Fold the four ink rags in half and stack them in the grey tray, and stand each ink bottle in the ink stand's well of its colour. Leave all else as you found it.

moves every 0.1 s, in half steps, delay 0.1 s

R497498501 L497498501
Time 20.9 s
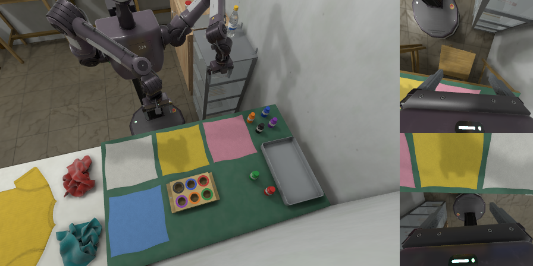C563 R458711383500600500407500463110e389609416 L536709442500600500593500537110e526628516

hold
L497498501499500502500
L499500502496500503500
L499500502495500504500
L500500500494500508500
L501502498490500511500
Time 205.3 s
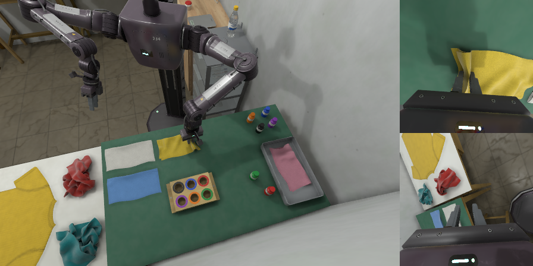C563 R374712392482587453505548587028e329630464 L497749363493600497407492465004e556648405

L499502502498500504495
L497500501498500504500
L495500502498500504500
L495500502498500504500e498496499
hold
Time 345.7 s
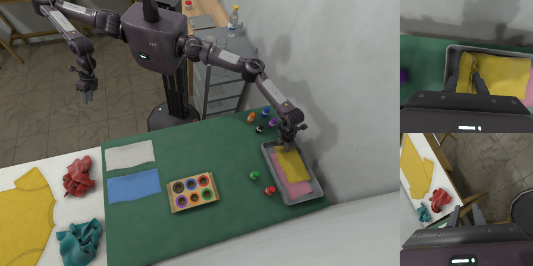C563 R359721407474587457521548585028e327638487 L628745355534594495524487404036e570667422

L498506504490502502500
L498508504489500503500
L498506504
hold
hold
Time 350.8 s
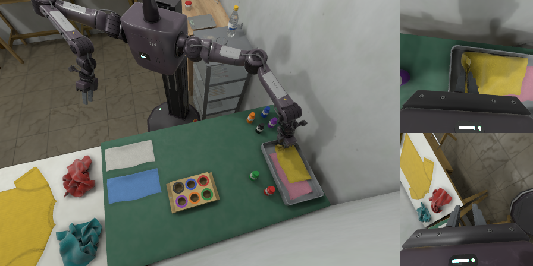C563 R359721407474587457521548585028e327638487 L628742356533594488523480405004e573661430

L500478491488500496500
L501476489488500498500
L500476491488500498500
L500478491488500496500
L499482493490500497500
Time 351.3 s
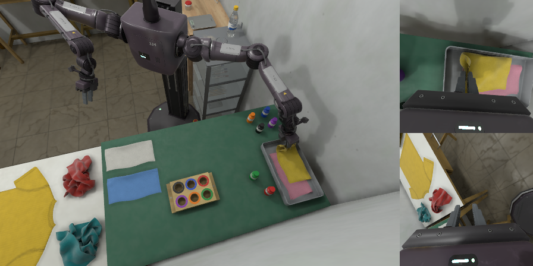C563 R359721407474587457521548585028e327638487 L628736353535591479523469408004e574658435

L500484496494500499500
hold
hold
hold
hold
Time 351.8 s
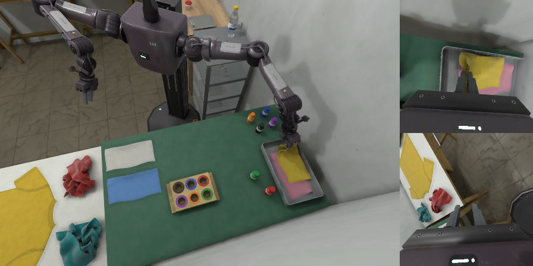C563 R359721407474587457521548585028e327638487 L628734352536590475523466409004e574658436

L500486496495500497500
L499474488490500497500
L500462482486500497500
L501454476482500495500
L501450471480500494500
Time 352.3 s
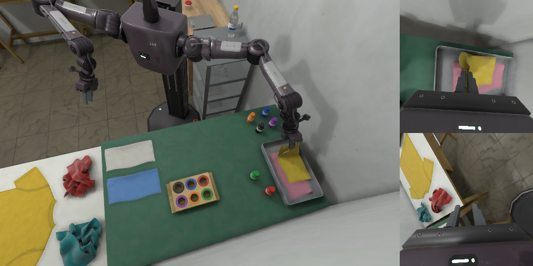C563 R359721407474587457521548585028e327638487 L629727347538586467522457413004e574656439

L501448471480500496500
L502450470480502496500
L502452470480502494500
L503452468482500495500
L502452465482500495500
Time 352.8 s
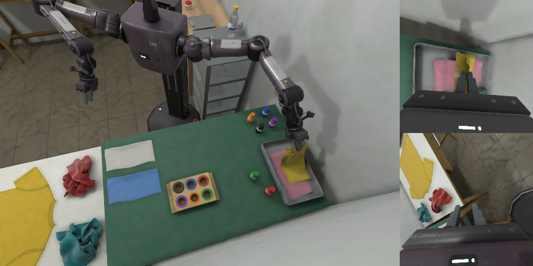C563 R359721407474587457521548585028e327638487 L630714338542577452519441422004e575655442

L502454465482500495500
L502454465482500495500
L504454466482500495500
L502456465482500495500
L502458465484500496500
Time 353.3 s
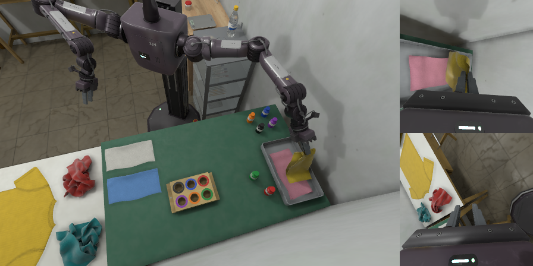C563 R359721407474587457521548585028e327638487 L631702328545566440516428432004e575656440

L502462465486500497500
L502464465486500497500
L502464465486500497500
L502464465487500495500
L504466466487500495500
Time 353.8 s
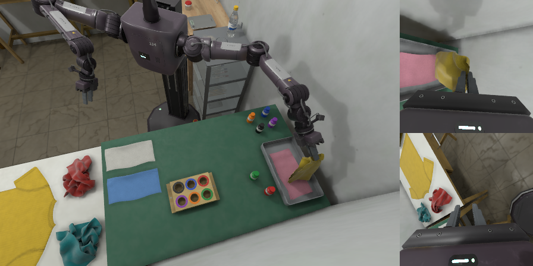C563 R359721407474587457521548585028e327638487 L632692317546557432514420442004e574658435

L505470464486500497500
L504474462486500497500
L503480463488500496500
L502486470488500496500
L501488471488500496500
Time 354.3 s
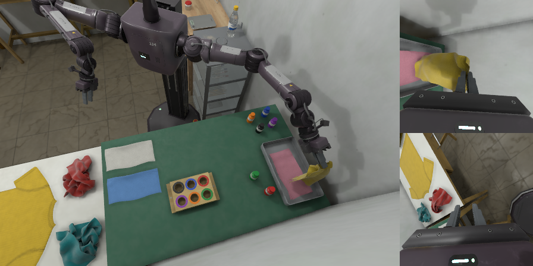C563 R359721407474587457521548585028e327638487 L633687307548548426512413452004e572662428

L503490472490500497500
L504492471490500497500
L502494470490500497500
L502494470489500499500
L503494472488500498500
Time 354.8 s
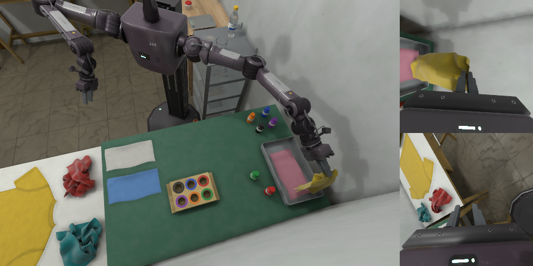C563 R359721407474587457521548585028e327638487 L635686298549540422510409459004e569666420

L502494479490500497500
L502496488
L498496495496500498500
hold
hold
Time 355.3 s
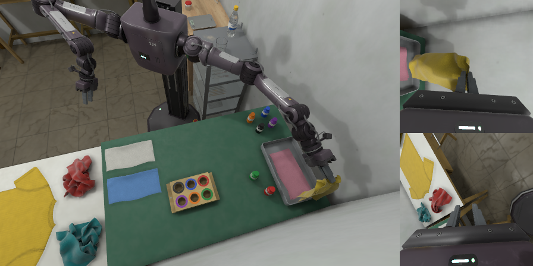C563 R359721407474587457521548585028e327638487 L635685293549535420508407464004e568668417

hold
hold
hold
hold
hold
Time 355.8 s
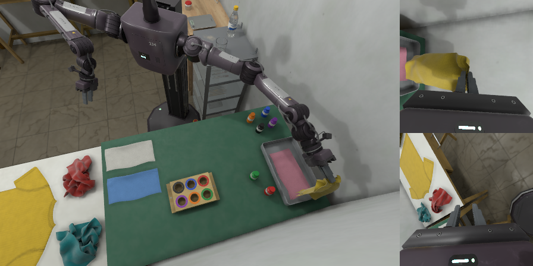C563 R359721407474587457521548585028e327638487 L635685294549535420508407464004e568668417

hold
hold
hold
hold
hold
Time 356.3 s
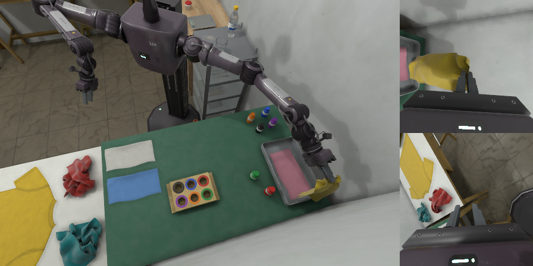C563 R359721407474587457521548585028e327638487 L635685294549535420508407464004e568668417

hold
hold
hold
hold
hold
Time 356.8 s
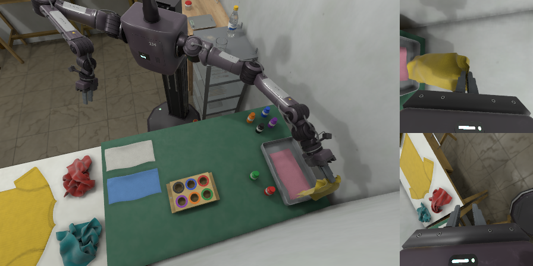C563 R359721407474587457521548585028e327638487 L635685294549535420508407464004e568668417

hold
hold
hold
hold
hold
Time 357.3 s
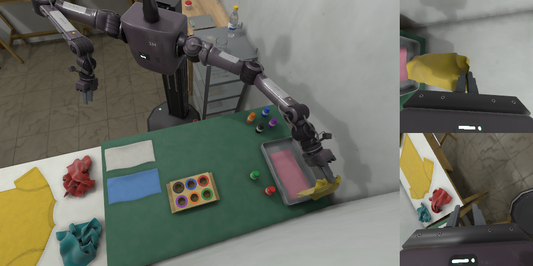C563 R359721407474587457521548585028e327638487 L635685294549535420508407464004e568668417

L498496504500498500500
L499496506500496500500
L497496505500492500500
L498496508500486500500
L496496507500482500500
L498496508498480499500
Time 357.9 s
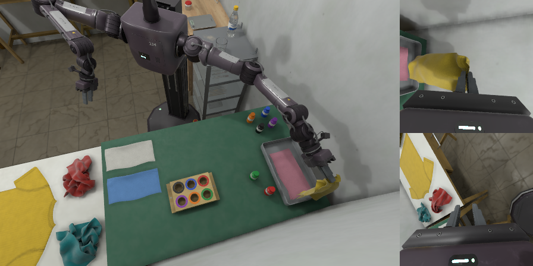C563 R359721407474587457521548585028e327638487 L635685294556536425512407464004e567668416

L498494508498480499500
L498494508500482500500
L495496509500482500500
L495498509498480499500
L498498508498480499500
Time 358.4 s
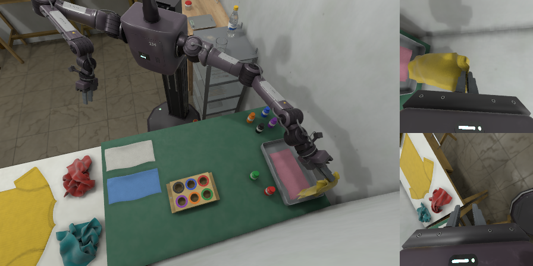C563 R359721407474587457521548585028e327638487 L635685295568536436518407467004e566670414

L499504506500486500500
L498512504
L498518504500498500500
L498520504
L498516504
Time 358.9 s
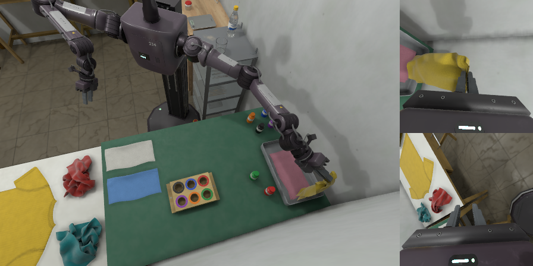C563 R359721407474587457521548585028e327638487 L635688296574536443521407468004e565671412

L499512502
hold
L496500503
hold
hold
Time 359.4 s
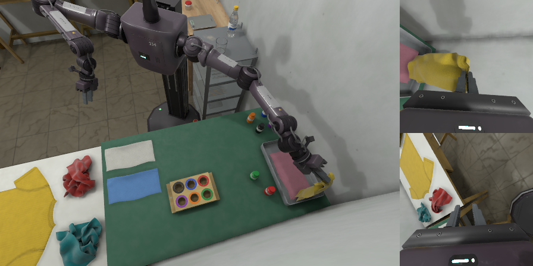C563 R359721407474587457521548585028e327638487 L635691295574536442521407468004e565672412

hold
hold
hold
L497494505
hold
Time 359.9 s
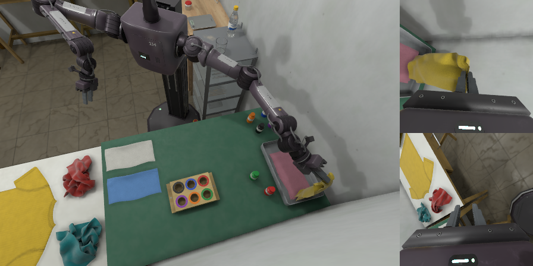C563 R359721407474587457521548585028e327638487 L635691295574536443521407468004e565671412

hold
hold
hold
hold
hold
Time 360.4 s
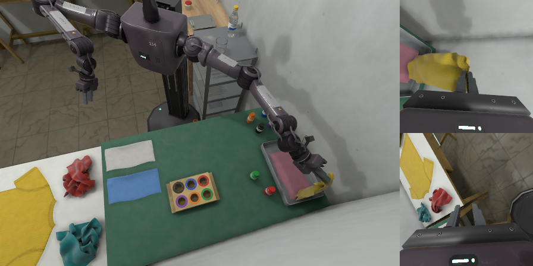C563 R359721407474587457521548585028e327638487 L635691296574536443521407468004e565671412

hold
hold
L499500506
L497504510
L495506513501502503500
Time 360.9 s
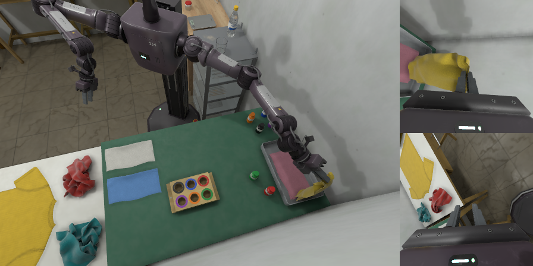C563 R359721407474587457521548585028e327638487 L635692296573536442521407469004e565671413

L495510518503504504500
L495512522504506502500
L495514527505506503500
L492514528507508504500
L491516529506508505500
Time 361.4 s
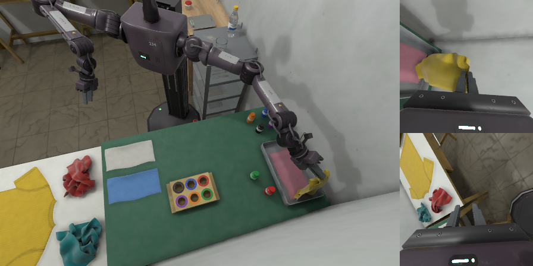C563 R359721407474587457521548585028e327638487 L634696301569541440521409463004e569668419

L493516530506508505500
L493516530507508504500
L492520532509508505500
L491524534511510506500
L491526534511510506500
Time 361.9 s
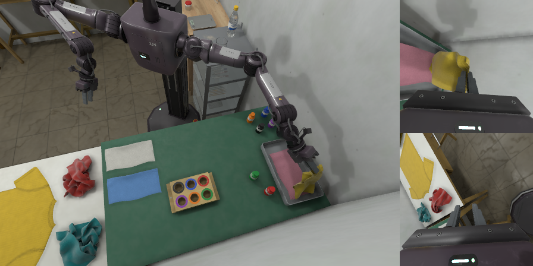C563 R359721407474587457521548585028e327638487 L632702309562548438522414454004e572662427

L492526532511510506500e506492519
L494526533513510505500e504496518
L492524532511510506500
L494520529509508505500
L494514520507506504500
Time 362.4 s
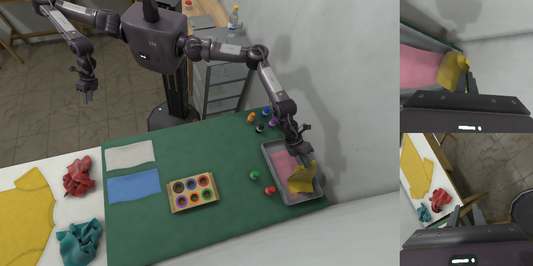C563 R359721407474587457521548585028e327638487 L630709317554557438521420444004e573658433

L496506512
hold
hold
hold
hold
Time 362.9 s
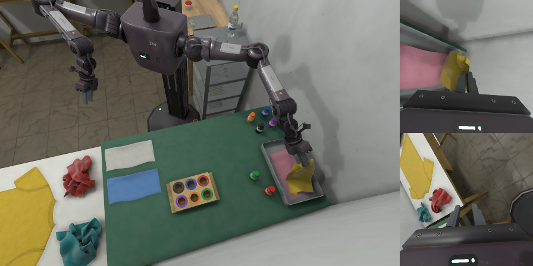C563 R359721407474587457521548585028e327638487 L630711318553559439521421442004e573658433

L498502508503502499500
L496510516504502500500
L494518524508504502500
L493522530510506503500
L494524533510506503500
L492526532509506505500
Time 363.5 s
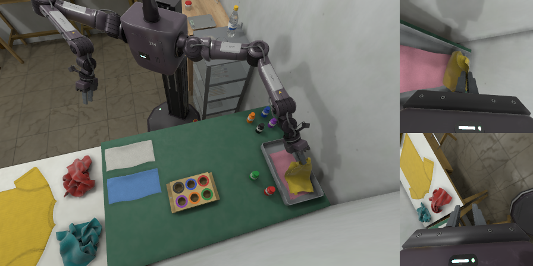C563 R359721407474587457521548585028e327638487 L629715323550563441519425437004e574656436

L492526532509506505500
L492526532510506503500
L494524533510506503500
L492526532512506504500
L493526530512504504500
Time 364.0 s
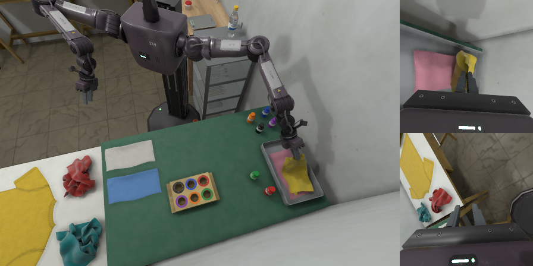C563 R359721407474587457521548585028e327638487 L627723331544570444518432429004e574653440

L492524528510500503500
L492522528510500503500
L492524528511500501500
L492524528511500501500
L492524528510500503500
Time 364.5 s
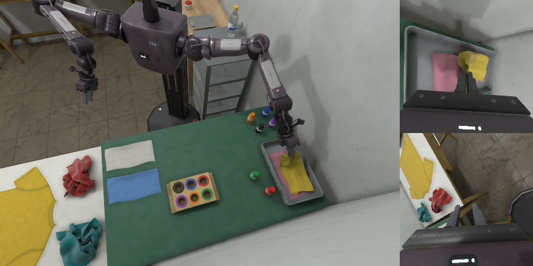C563 R359721407474587457521548585028e327638487 L625731339542576451519440422004e574652440

L492522528510500503500
L492522528510500503500
L493522526508500502500
L495520522508500502500
L496518520506500501500
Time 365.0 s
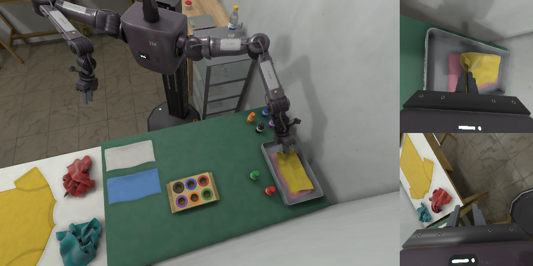C563 R359721407474587457521548585028e327638487 L624738345540581458520447418004e574652441

L494516520506500501500
L495512518506500501500
L495510513
L496504507502500501500
hold
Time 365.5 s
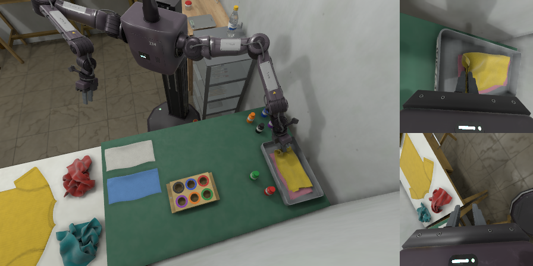C563 R359721407474587457521548585028e327638487 L623742349540583462520451415004e574652440

hold
L499498502
hold
hold
L499498502
hold
L499498502
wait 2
L497504505501500503500
L498508508503502504510
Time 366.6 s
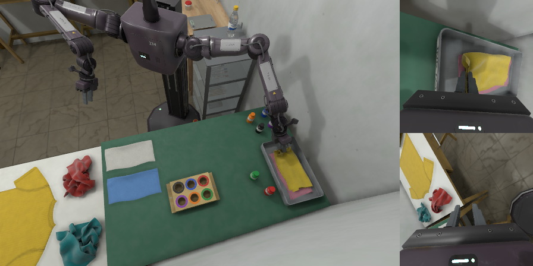C563 R359721407474587457521548585028e327638487 L623742349539584462521452415004e574652440

L498508508503502504500
L498508508503502504500
L497504505503502504500
hold
hold
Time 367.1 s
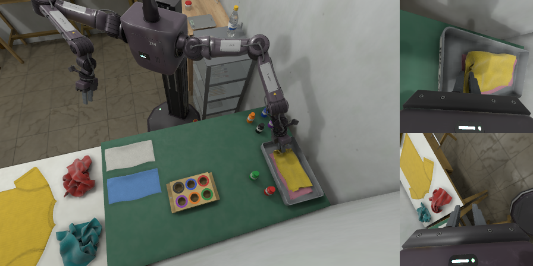C563 R359721407474587457521548585028e327638487 L623745350535586463521454413014e574652439

hold
L500496509505500503500
L500496513511502506500
L499496515512502507500
L498496517511502508500
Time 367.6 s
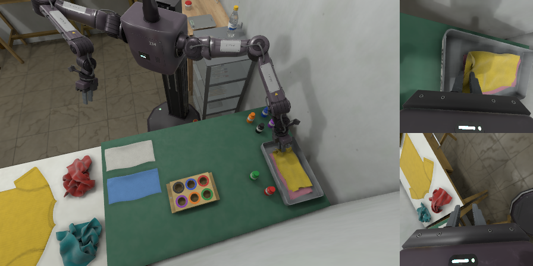C563 R359721407474587457521548585028e327638487 L623744352532589469521461410014e574653438

L497494519511500508500
L497494519512500507500
L495494518511502506500
L498490517510500503500
L499484515508500502500
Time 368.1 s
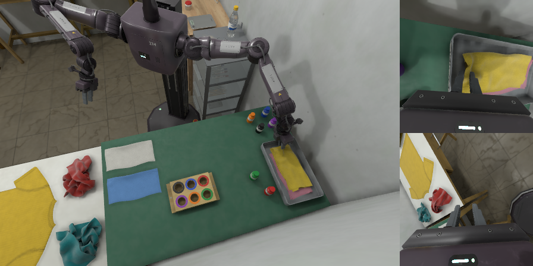C563 R359721407474587457521548585028e327638487 L622743356527594478523472407014e573654435

L499478511508500502500
L499470506
L501466503
L502466501
L501474498
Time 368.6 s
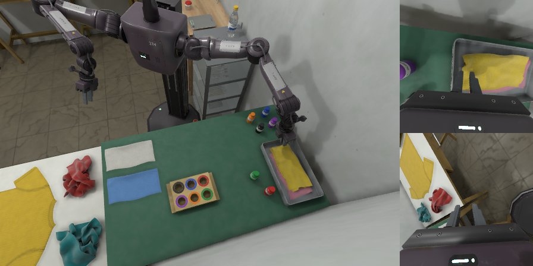C563 R359721407474587457521548585028e327638487 L623736357526595482523476406014e573653435

L499486497
hold
L498498504
hold
L500494500e500508496
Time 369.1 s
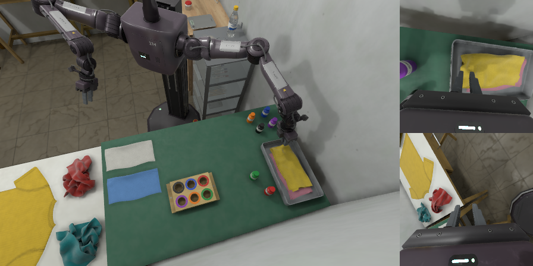C563 R359721407474587457521548585028e327638487 L623734356526595482523476406014e573653435

L498486483497504501500e499516488
L497474462494508499504e498518478
L496458439489512499500e494524468
L492446421487516500506e490542454
L481446416487518500500e485554442
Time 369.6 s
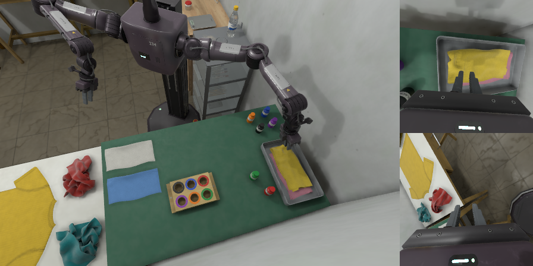C563 R359721407474587457521548585028e327638487 L622725343524593473514469406020e572659428

L469454418488520498500e478558439
L450468428495522497500e470554437
L432476440504526497500e466544435
L434482454505524496500e467520447
L443492468504518497500e477504466
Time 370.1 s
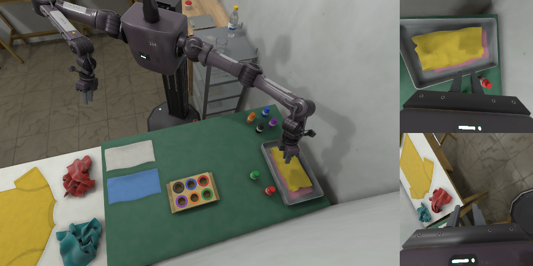C563 R359721407474587457521548585028e327638487 L608718324518592466494467406020e565671412

L450494474504514497500e486494475
Re501498494 L449494473504516497500e484482478
L442494469504518497500e483478473
L436492467504518497500e477478470
L426494468504520497500e478478473
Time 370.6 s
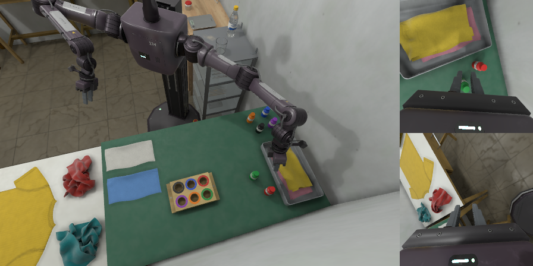C563 R359721407474587457521548585028e327638487 L593717315515593467478471407020e560666406

Re500502500 L422496472506522497500e481476476
L414496482506524497507e483476484
L406498494507524499500e489476492
L401502504507524499513e494480495
L399504512507524499500e496482498
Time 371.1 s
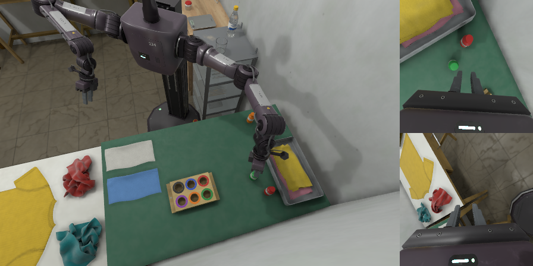C563 R359721407474587457521548585028e327638487 L568716310510595470457477413020e558660403

L399506517508524502519e495482497
L400506515508524502500e488482489
L398504514509524500507e482482486
L398504514507524499500e477480479
L398502514506524501506e476476481
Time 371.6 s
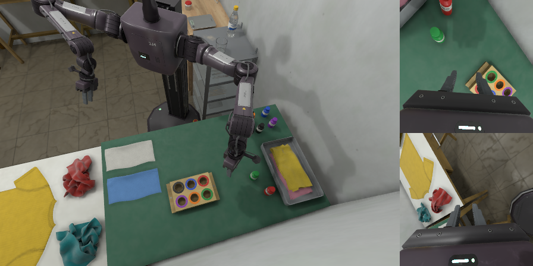C563 R359721407474587457521548585028e327638487 L540718313504597475438483424046e555655401

L400502515506524501500e471470478
L401502516508524502506e464468474
L400504518509524500500e459472471
L401506520507522499506e459474474
L403510526506520501500
